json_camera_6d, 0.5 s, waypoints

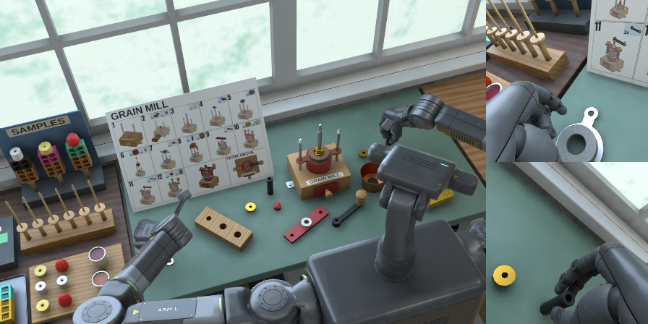R 425 -73 1757, 2 64 77, -36 -71 61, 14, tips 16 31 124, 23 59 126, 7 60 125, -10 43 56, -22 42 51. L -218 200 1601, 18 39 90, 93 25 -29, 51, tips 15 -2 124, 15 -92 125, 6 -43 74, -10 -41 66, -21 -40 59. Base. Camera 1387, -7 -64 -77
{"right": {"position": [0.425, -0.073, 1.757], "rotation": [-0.934, 0.288, -0.210, -0.356, -0.711, 0.606], "gripper": 0.014, "thumb": [0.016, 0.031, 0.124], "index": [0.023, 0.059, 0.126], "middle": [0.007, 0.060, 0.125], "ring": [-0.010, 0.043, 0.056], "little": [-0.022, 0.042, 0.051]}, "left": {"position": [-0.218, 0.200, 1.601], "rotation": [0.335, -0.888, 0.316, 0.926, 0.248, -0.286], "gripper": 0.051, "thumb": [0.015, -0.002, 0.124], "index": [0.015, -0.092, 0.125], "middle": [0.006, -0.043, 0.074], "ring": [-0.010, -0.041, 0.066], "little": [-0.021, -0.040, 0.059]}, "base": [0.000, 0.000, 0.000]}

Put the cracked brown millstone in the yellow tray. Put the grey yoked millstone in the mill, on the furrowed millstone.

{"right": {"position": [0.421, -0.106, 1.719], "rotation": [-0.937, 0.282, -0.205, -0.348, -0.714, 0.608], "gripper": 0.028, "thumb": [0.015, 0.025, 0.124], "index": [0.024, 0.069, 0.126], "middle": [0.007, 0.068, 0.125], "ring": [-0.010, 0.040, 0.065], "little": [-0.021, 0.038, 0.057]}, "left": {"position": [-0.218, 0.201, 1.601], "rotation": [0.335, -0.888, 0.316, 0.926, 0.248, -0.286], "gripper": 0.051, "thumb": [0.015, -0.002, 0.124], "index": [0.015, -0.092, 0.125], "middle": [0.006, -0.043, 0.074], "ring": [-0.010, -0.040, 0.065], "little": [-0.021, -0.040, 0.059]}, "base": [0.000, 0.000, 0.000]}
